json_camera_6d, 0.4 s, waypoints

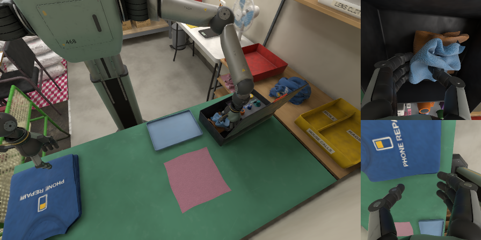R -551 153 683, 0 59 80, -36 -75 55, 70, tips 0 -45 145, 23 42 147, 0 43 147, -23 43 147. L 268 20 943, -4 53 85, -50 -75 44, 30, tips 0 25 145, 23 -23 146, 0 -23 147, -23 -23 146. Base. Camera 820, 0 -59 -81
{"right": {"position": [-0.551, 0.153, 0.683], "rotation": [-0.935, 0.284, -0.214, -0.355, -0.752, 0.555], "gripper": 0.070, "thumb": [0.000, -0.045, 0.145], "index": [0.023, 0.042, 0.147], "middle": [0.000, 0.043, 0.147], "ring": [-0.023, 0.043, 0.147]}, "left": {"position": [0.268, 0.020, 0.943], "rotation": [-0.865, 0.406, -0.294, -0.500, -0.746, 0.441], "gripper": 0.030, "thumb": [0.000, 0.025, 0.145], "index": [0.023, -0.023, 0.146], "middle": [0.000, -0.023, 0.147], "ring": [-0.023, -0.023, 0.146]}, "base": [0.000, 0.000, 0.000]}

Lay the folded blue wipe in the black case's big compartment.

{"right": {"position": [-0.551, 0.152, 0.683], "rotation": [-0.935, 0.285, -0.212, -0.355, -0.752, 0.555], "gripper": 0.070, "thumb": [0.000, -0.045, 0.145], "index": [0.023, 0.042, 0.147], "middle": [0.000, 0.043, 0.146], "ring": [-0.023, 0.043, 0.147]}, "left": {"position": [0.277, 0.031, 0.932], "rotation": [-0.864, 0.408, -0.295, -0.493, -0.566, 0.661], "gripper": 0.030, "thumb": [0.000, 0.025, 0.145], "index": [0.023, -0.023, 0.146], "middle": [0.000, -0.023, 0.147], "ring": [-0.023, -0.023, 0.146]}, "base": [0.000, 0.000, 0.000]}
